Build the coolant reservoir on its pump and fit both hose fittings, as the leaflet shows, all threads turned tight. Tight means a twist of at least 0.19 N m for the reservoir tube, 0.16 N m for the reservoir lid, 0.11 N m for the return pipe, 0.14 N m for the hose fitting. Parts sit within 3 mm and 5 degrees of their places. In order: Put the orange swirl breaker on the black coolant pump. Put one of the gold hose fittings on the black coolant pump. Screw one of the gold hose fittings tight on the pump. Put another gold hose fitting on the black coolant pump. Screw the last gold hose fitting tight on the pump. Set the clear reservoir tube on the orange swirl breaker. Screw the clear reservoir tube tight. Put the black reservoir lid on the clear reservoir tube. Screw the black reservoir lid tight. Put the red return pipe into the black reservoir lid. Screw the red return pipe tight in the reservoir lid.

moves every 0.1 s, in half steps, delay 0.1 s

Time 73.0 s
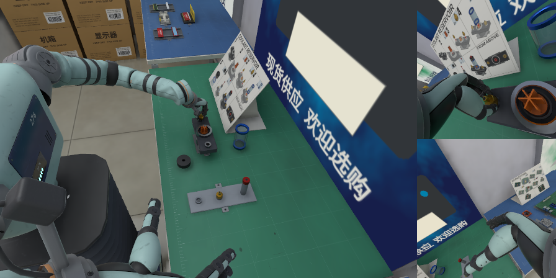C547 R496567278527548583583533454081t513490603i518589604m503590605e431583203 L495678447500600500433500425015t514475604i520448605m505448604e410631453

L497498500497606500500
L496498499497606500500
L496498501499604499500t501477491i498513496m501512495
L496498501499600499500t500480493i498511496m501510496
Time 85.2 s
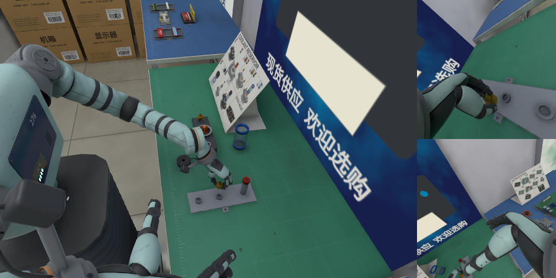C547 R496567278527548583583533454081t513490603i518589604m503590605e431583203 L513684370501600500405501531016t513474604i520445605m505447604e431646421

L482462579500464500500
L481464580501464501500
L481466580501464501500
L481470580500462500500
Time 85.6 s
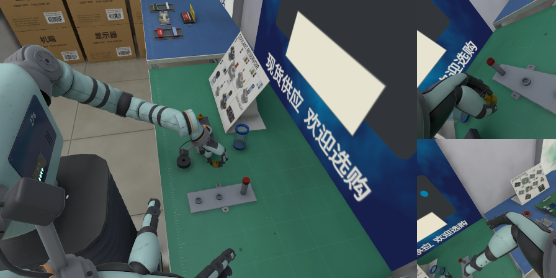C547 R496567278527548583583533454081t513490603i518589604m503590605e431583203 L510675387501600500400501503016t513474604i520445605m505447604e425647428

L481474580500464500500
L482482576501466501500
L485488568501470501500
L488500551500476500500
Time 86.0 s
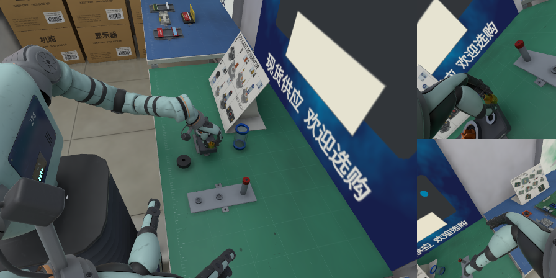C547 R496567278527548583583533454081t513490603i518589604m503590605e431583203 L506670404501600500403501477016t513474604i520445605m505447604e420647432

L491514528500482500500
L494518511501486501500
L497510506
Lt502487496i499509497m500505498
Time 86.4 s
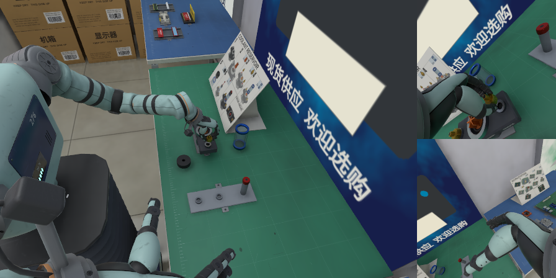C547 R496567279527548583583533454081t513490603i518589604m503590605e431583203 L504672411500600500407500463016t513474604i520445605m505447604e417649432

L499500501
hold
hold
hold
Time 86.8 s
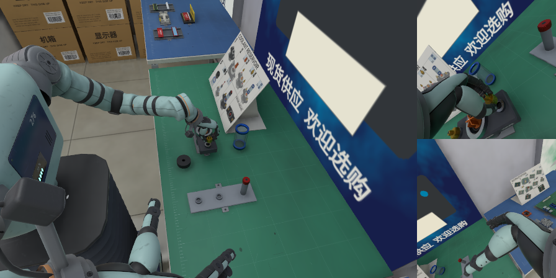C547 R496567278527548583583533454081t513490603i518589604m503590605e431583203 L504674411500600501408500462016t513474604i520445605m506447604e417649432

L497496500
L494498500
L493500498
L493500498
L494502500
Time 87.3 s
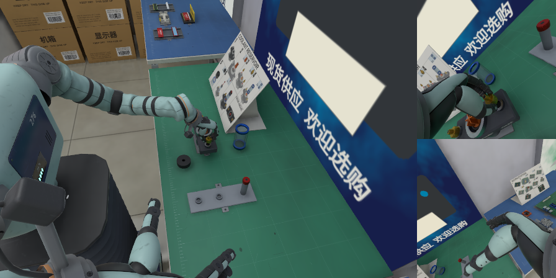C547 R496567278527548583583533454081t513490603i518589604m503590605e431583203 L504674411500600501408500462016t513474604i520445605m506447604e416649432

L496506501
L497508500
L497506500
L497506500
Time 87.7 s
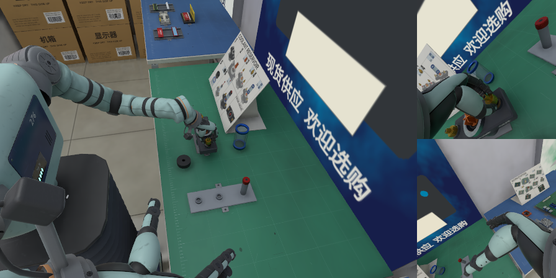C547 R496567278527548583583533454081t513490603i518589604m503590605e431583203 L503676411500600501408500462016t513474604i520445605m506447604e416649432

L499508501
L499508501
L497508503
L497506500t504486496
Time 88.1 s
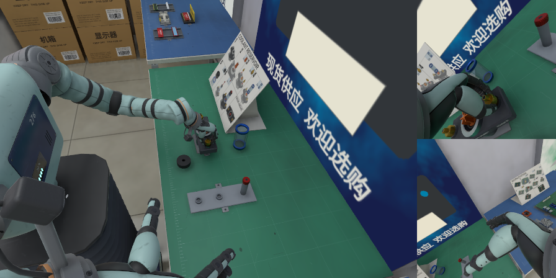C547 R496567279527548583583533454081t513490603i518589604m503590605e431583203 L503677411500600501408501462015t513474604i520446605m506447604e415650432

L497496500
hold
hold
L499498499
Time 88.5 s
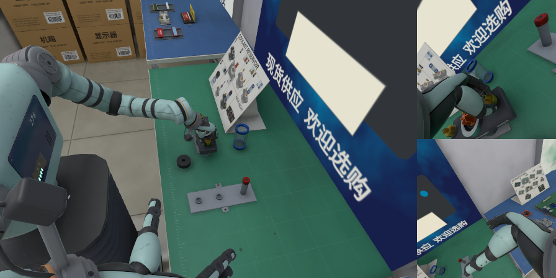C547 R496567279527548583583533454081t513490603i518589604m503590605e431583203 L503677411500600501408500462016t513474604i520446605m506447604e415650432

hold
hold
L499498499499528499500
L500500500499556499500
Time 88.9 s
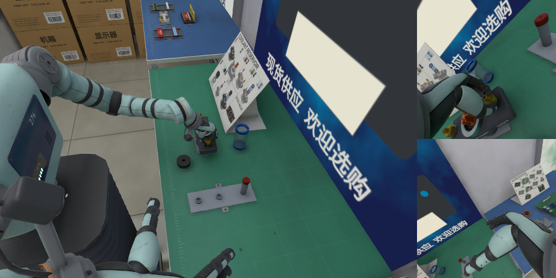C547 R496567279527548583583533454081t513490603i518589604m503590605e431583203 L503677411500600501407500464015t513474604i520446605m505447604e415650432

L500500500499576501500
L500500500499588501500
L500500500499592501500
L500498500497592500500e518460527
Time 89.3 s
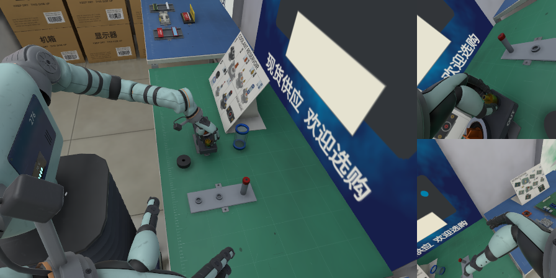C547 R496567279527548583583533454081t513490603i518589604m503590605e431583203 L504677411500600501403500523015t514474604i520446605m505448604e413641444

L500498500499592499500
L499498501500592500500
L497498500499592501500t500486495
L497498500499594501500
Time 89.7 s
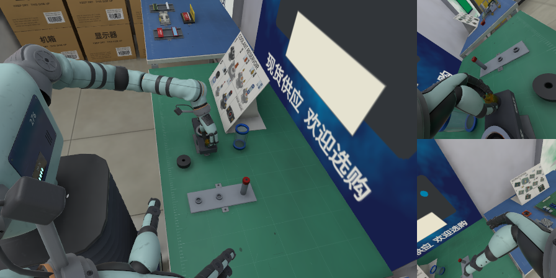C547 R496567278527548583583533454081t513490603i518589604m503590605e431583203 L504677411500600500441500581015t515474604i520445605m505448604e420633447

L497498500500594500500
L497498500500594500500
L497498503500592500500
L497498503500590500500t501490497i499507498m500504498
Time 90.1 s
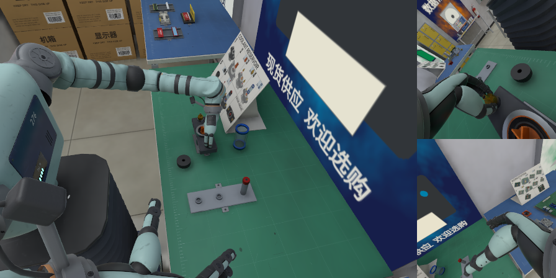C547 R496567278527548583583533454081t513490603i518589604m503590605e431583203 L504678411500600499500501600015t514474604i520445605m505447604e435627440

L497496503503576500500t500497499i500502499m500502499
L496496504503554500500t500501500i500499500m500499500
L496498504501508501500t500501500i500499500
L496498504501464501500t500502500i500498500m500499500
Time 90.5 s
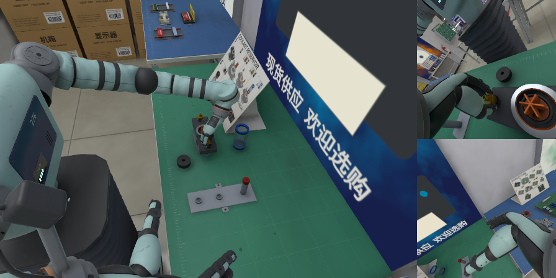C547 R496567278527548583583533454081t513490603i518589604m503590605e431583203 L504678410500600499554501584018t514475604i521444605m505446604e448621428

L496498504501428499500t500503500i500498500m500498500
L494496503501402499500t500504500i500496500m500497500
L496496501500394500500i500497500m500497500
L497496500499392499500i500499500e413536548
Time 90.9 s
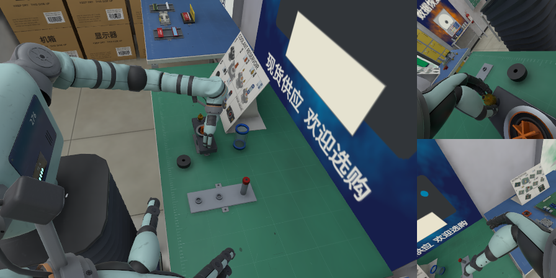C547 R496567279527548583583533454081t513490603i518589604m503590605e431583203 L504678411500600501509499600023t514478604i521441605m505443604e437626438

L499496499497392497500t500502500
L499496499497392497500t500502500
L499496499500394497500m500499500e442520520
L497496497499394496500t499502500i499499500
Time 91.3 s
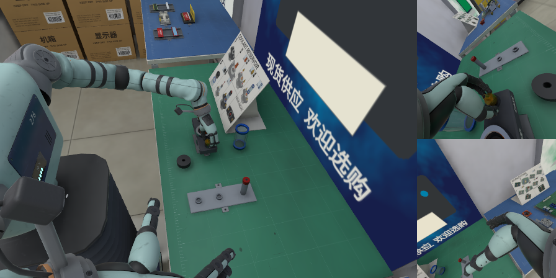C547 R496567279527548583583533454081t513490603i518589604m503590605e431583203 L504678411499600501427498568027t513480604i521440605m505441605e420632447

L499494496499394496500m500499501
L500494497499394496500e489550460
L501494499499392496500
L500494497501392496500
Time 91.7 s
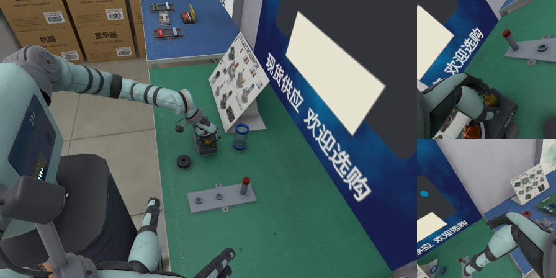C547 R496567279527548583583533454081t513490603i518589604m503590605e431583203 L504678411499600500400499495030t513482604i520439605m505439605e414640444

L501492499503394497500
L500492500503396497500t500498501i500502501m500503500
L499494499503410497500t500496501i500504501m500505500
L499496499503430497500i500505500m500506500
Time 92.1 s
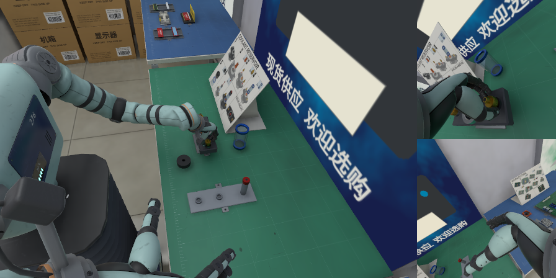C547 R496567278527548583583533454081t513490603i518589604m503590605e431582203 L504677411499600500432499427028t513481604i520440606m505441606e420651424

L497496500503460497500t500495500i500507500m500506500
Lt500494500
L497496503500496497500t500496499i500502499m500502499
Lt501492498i500503499m500503498
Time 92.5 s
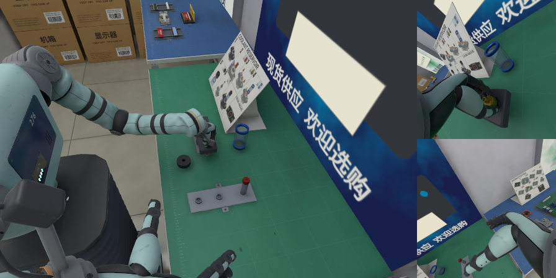C547 R496567278527548583583533454081t513490603i518589604m503590605e431582203 L504677411499600501451500413019t513478605i520446606m505446606e424654412

L499496501500504500500t501489496i500504498m500505497
L500496503500526500500t501488497
L499496504500552500500t501488496
L497496503500580500500t501486496i499504499m500505498e470468607
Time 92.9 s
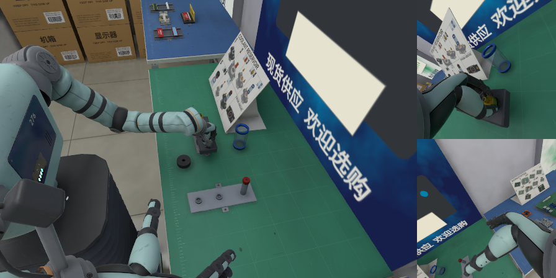C547 R496567278527548584583533454081t513490603i518589604m503590605e431583203 L504677411500600501440500420016t513477604i520448605m505447605e423654415

L497498503497598500500t501484495m499506498
L497498503497604500500
L497498503497606500500t500485495
L497498503497608500500t499485495i499505498
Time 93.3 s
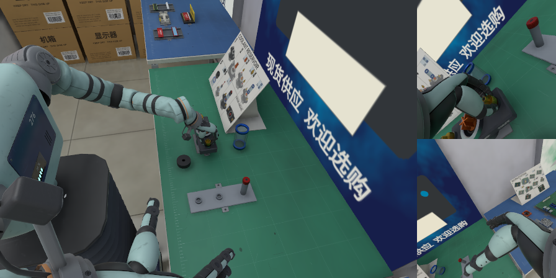C547 R496567279527548583583533454081t513490603i518589604m503590605e431583203 L504677411500600501402500480015t515475604i520448605m505448605e416645437

L499498504497606500500
L497496506497604500500
L500496506497606500500e532464510
L500496506497606500500t498487496i499507498
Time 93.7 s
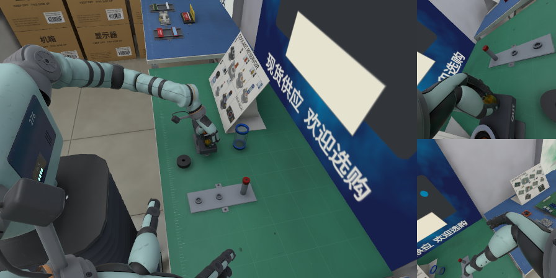C547 R496567278527548583583533454081t513490603i518589604m503590605e431583203 L504678411500600501418499557015t515474604i520447605m504447605e416632450

L500496506497604500500
L501496504499606501500
L501496504500606500500
L500496503500606500500t496488496
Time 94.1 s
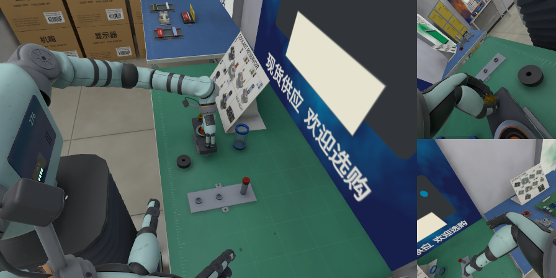C547 R496567278527548583583533454081t513490603i518589604m503590605e431583203 L504678411500600500484500599015t515474604i520446605m504447605e429628445

L500496503500602500500t497491498i499506499m500506498
L501494504500584500500t500497499i500502499m500502499
L500494503500558500500t501501500i500499500m500501500
L499496501501510501500t501502500m500500499
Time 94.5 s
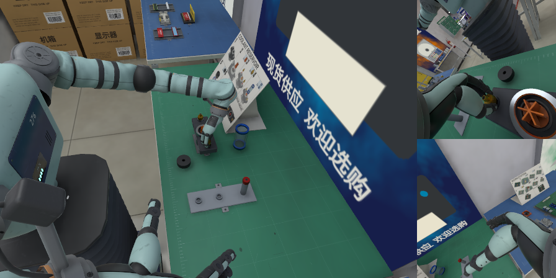C547 R496567278527548583583533454081t513490603i518589604m503590605e431583203 L504678411500600499549501587017t514474604i520445605m504445605e446621431

L497496503503464500500t500502500i500499500m500499500
L497496503501428499500t500503500i500498500m500498500
L496498501500406500500t500504500i500496500m500496500
L496498501499398499500
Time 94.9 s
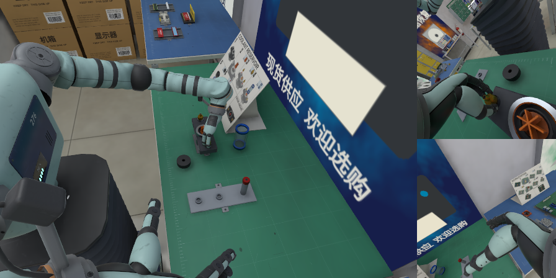C547 R496567279527548583583533454081t513490603i518589604m503590605e431583203 L504677411500600500518500598022t515477604i520442605m504443606e442623436

L497498500499396499500
L497498500499394499500t499502500m500498500
L499498499497394497500t499502500m501499500
L497496497497396497500t498502501e443516522
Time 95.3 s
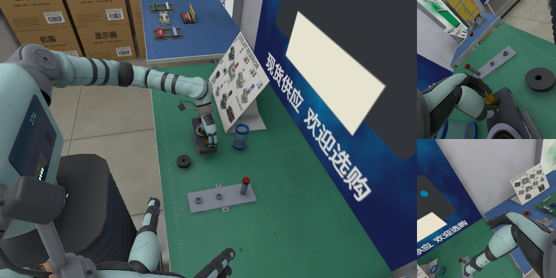C547 R496567279527548583583533454081t513490603i518589604m503590605e431583203 L504678411499600501443498582027t514480604i520440605m504440605e424628448

L496496499499396499500
L497498497500396497500t499501500
L500498497500396497500e489550466
L500496497500394497500
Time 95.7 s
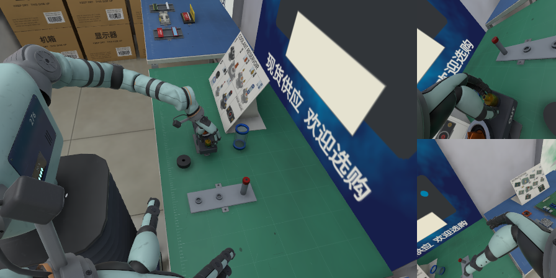C547 R496567279527548583583533454081t513490603i518589604m503590605e431583203 L504678411499600501404499527029t513481605i520439605m505440605e416632450

L499496499501394496500
L500494500503394497500
L500494500501396499500t500498500i500503500m500503500
L499496499501410499500t500496500i500505500m500505500
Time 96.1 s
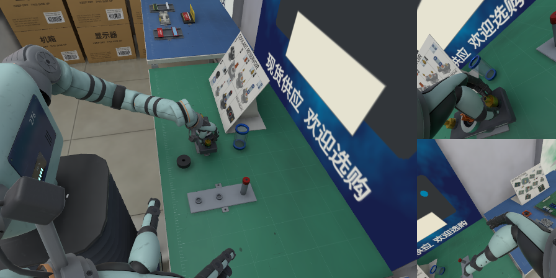C547 R496567279527548583583533454081t513490603i518589604m503590605e431582203 L504677411500600499419500442030t513482604i520440605m505440605e418645435

L499498499504432499500i500505500m500505500
L497498500503462500500t500496500i500505500m500505500
L497498500503486500500t501500500i500501500m500501500
Lt500495499i499502499m500502499
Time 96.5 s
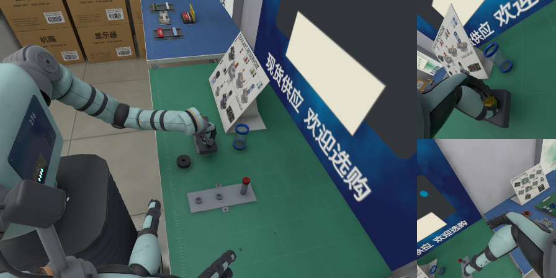C547 R496567278527548583583533454081t513490603i518589604m503590605e431582203 L504677411500600500449500414021t513479604i520445605m505445605e424652418

Lt501490498i499504499m500504498
Lt501484496i499507498m500506497
hold
L497498503500514500500t501485496i499506499m500507498
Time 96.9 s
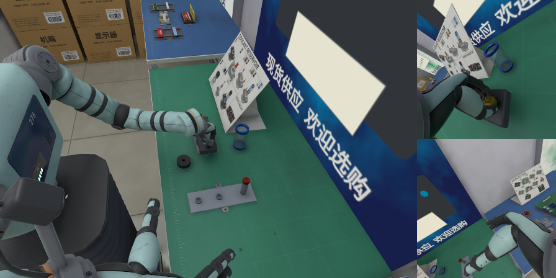C547 R496567278527548583583533454081t513490603i518589604m503590605e431582203 L504677411500600501450501414016t513476604i520448605m505447604e424652417

L497498503500540500500i499506498
L499498504499568501500e478468592
L497498503499590501500t501485495
L497498503497602500500
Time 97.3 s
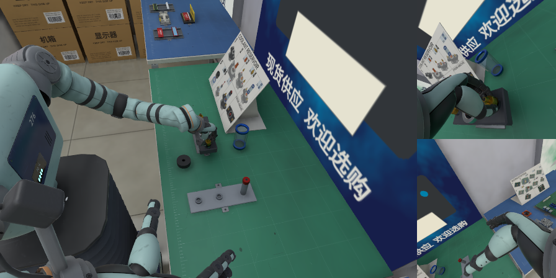C547 R496567278527548583583533454081t513490603i518589604m503590605e431582203 L504677411500600501421501438016t514476604i519448605m506448605e421649428

L497500503497606500500
L497500503497606500500
L497498503497606500500
L496498504497604500500
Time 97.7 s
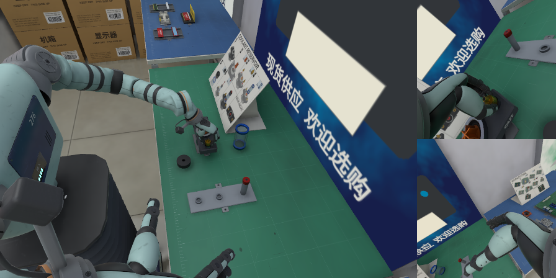C547 R496567278527548583583533454081t513490603i518589604m503590605e431583203 L504677411500600501401500513016t514476604i520448605m506447605e416636447

L497498506497604500500
L499498504497604500500
L499498504497604500500t498487496i499508498m499508497
L499498504499606501500
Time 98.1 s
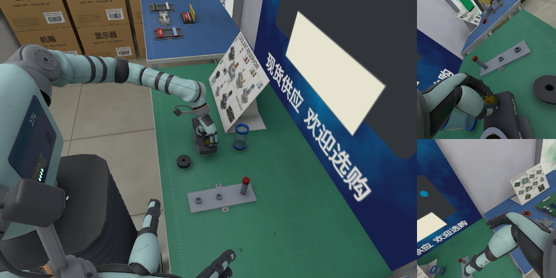C547 R496567278527548583583533454081t513490603i518589604m503590605e431583203 L504678411500600500439500579016t515475604i520447605m506447605e421627451

L500498506500606500500
L500498506500606500500
L500496506500606500500
L501496504500594500500t499494499i499505499m500504499
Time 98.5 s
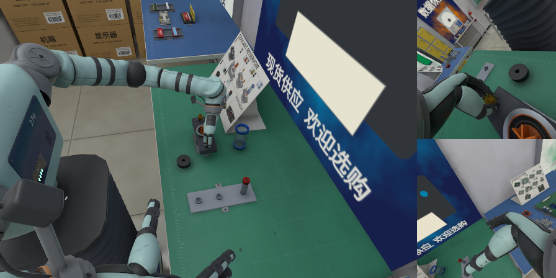C547 R496567278527548583583533454081t513490603i518589604m503590605e431583203 L504678411500600499515501599015t513474604i520446605m505446605e436624441

L500496503500574500500t501500500i500501500m500501500
L499496504t501501500i500499500m500500499
L499498504503488500500t500502500i500499500m500499500
L497498503503446500500t500502500i500498500m500499500
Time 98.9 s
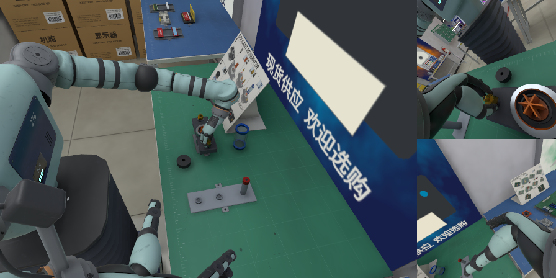C547 R496567278527548583583533454081t513490603i518589604m503590605e431583203 L504677411500600499553501585019t514475604i520444606m505444605e448619429

L497498503500416500500t500503500i500498500m500498500
L496498501499400499500t499505500i499495499m500496499
L497498500499396499500m500495499
L497496500499396499500
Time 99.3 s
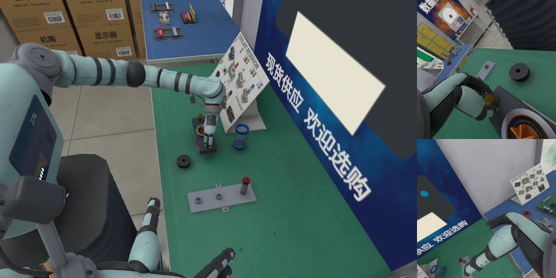C547 R496567279527548583583533454081t513490603i518589604m503590605e431583203 L504678411500600501491499600026t514479604i520441605m505441605e436624442

L497496500499396499500t499502500i500499500m500499500
L499496499497396497500
L497498497497396497500e453510521
L496498496499396499500
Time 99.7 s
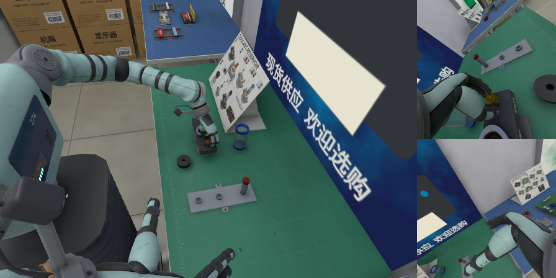C547 R496567279527548583583533454081t513490603i518589604m503590605e431583203 L504678411499600501423499564030t513481604i520439605m505439605e421625452

L497496497500398497500
L500496497500398497500e495552463
L500496497500396497500
L501496499503394497500
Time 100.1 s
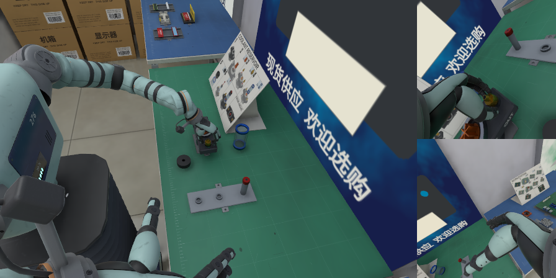C547 R496567279527548583583533454081t513490603i518589604m503590605e431583203 L504678411499600500400499492030t513481604i520439605m505439605e416633449

L500496500503394497500
L499494499503404497500t500496500i500504500m500504500
L499496499503420500500i500510500
L499496499503446500500i500507500m500504500
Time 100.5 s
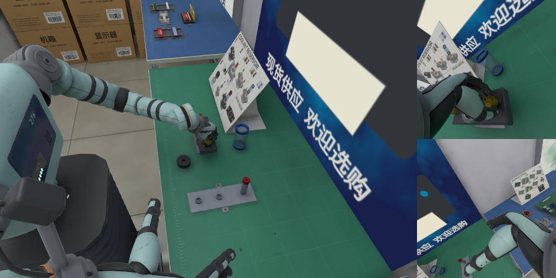C547 R496567278527548583583533454081t513490603i518589604m503590605e431582203 L504677411500600500432500427027t513480604i520441605m505441605e422645432

L497498500503476500500t500502500m500504500
L497498500501494499500i500502500m500504500
Lm500504500
Lt501498500i500501500m501500500
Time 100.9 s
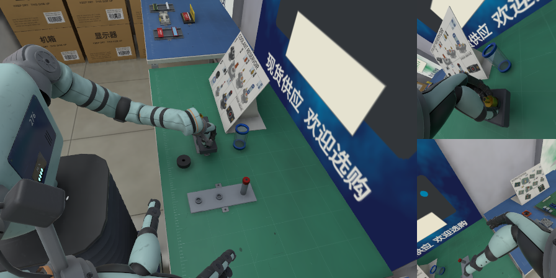C547 R496567278527548583583533454081t513490603i518589604m503590605e431582203 L504677411500600500446500416022t512481604i520447605m505446605e425649423

L499498501t501491499i499503499m500501499
Lt501485497i499505498m500504498
Lt501485496i499506498m500505498
L497496503500502500500t501485496i499507498m500506498
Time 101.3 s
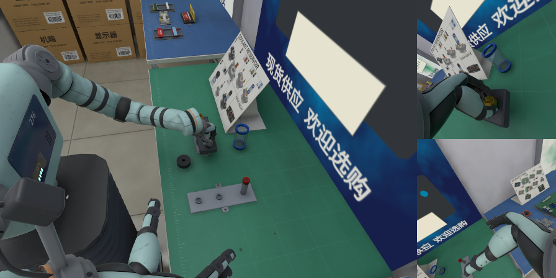C547 R496567278527548583583533454081t513490603i518589604m503590605e431583203 L504678411500600501446500416017t513477604i519448605m505447604e425649423

L497496503500522500500i499508498
L497498503500548500500e485472565
L497498503500574500500m499506498
L497498503499594501500
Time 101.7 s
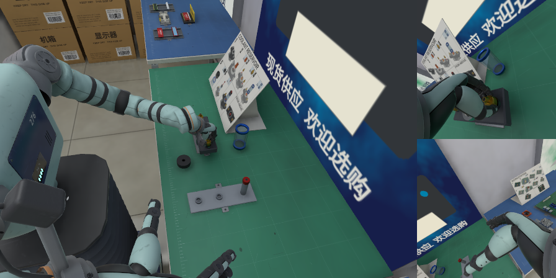C547 R496567278527548583583533454081t513490603i518589604m503590605e431582203 L504678411500600501426501432016t513477604i520449605m505447604e423647430

L497498503499602501500
L496498504497604500500
L496500504497604500500
L496500504497604500500
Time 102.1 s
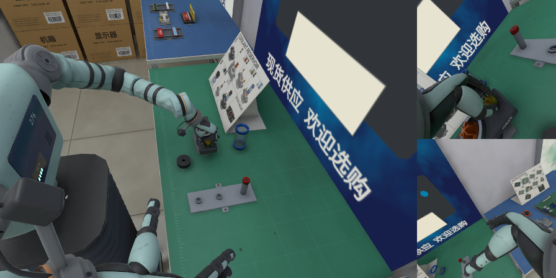C547 R496567278527548583583533454081t513490603i518589604m503590605e431583203 L504678410500600501400500502016t513476604i520448605m504448604e417634448

L497498506497604500500
L498498507497604500500
L498498507497602500500
L500498506499602499500
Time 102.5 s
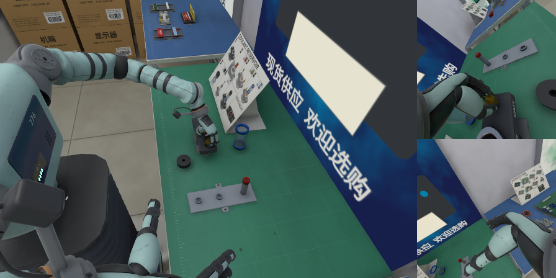C547 R496567278527548583583533454081t513490603i518589604m503590605e431583203 L504678411500600500431500572015t514475604i520447605m504447604e420624453

L500498506500604500500t499488496i498511496
L499498504500606500500
L500498506500604500500
L500496506500602500500t499490497i499509497
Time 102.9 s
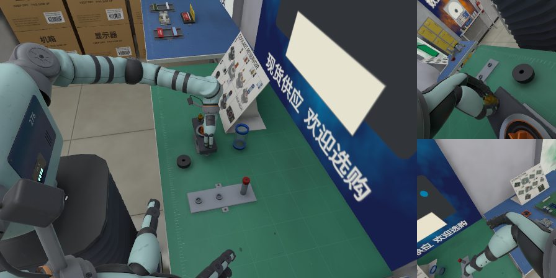C547 R496567278527548583583533454081t513490603i518589604m503590605e431583203 L504678411501600499503501600015t513475604i520447605m504447605e434622444

L501496504500588500500t500496499i499504499m500503499
L501496504501566501500t501501500i499500500m500501500
L499496504503522500500t501502500i500499500m500499500
L497496503503474500500t500502500i500499500m500499500
